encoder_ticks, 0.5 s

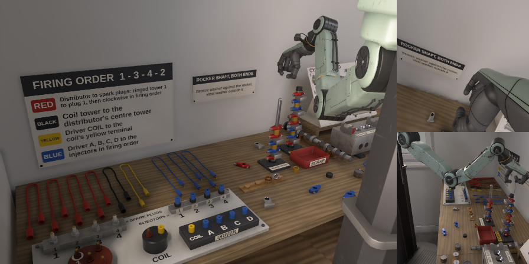R joints 11 53 82 24 -102 -7, 790 -24 1143, -4 20 -98, 98 22 0, 22, tips 22 28 129, 23 85 131, 8 53 89, -13 48 80. Torso joints 645. Base. Camera -559 438 1501, 91 -6 -41, -6 -100 2
2171,2654,2984,2319,882,1963,22,22,28,129,23,85,131,8,53,89,-13,48,80,645,0,0,2048

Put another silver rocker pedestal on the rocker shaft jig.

2078,2533,3040,2083,997,2113,21,23,28,129,23,85,130,8,52,89,-13,48,79,645,0,0,2048
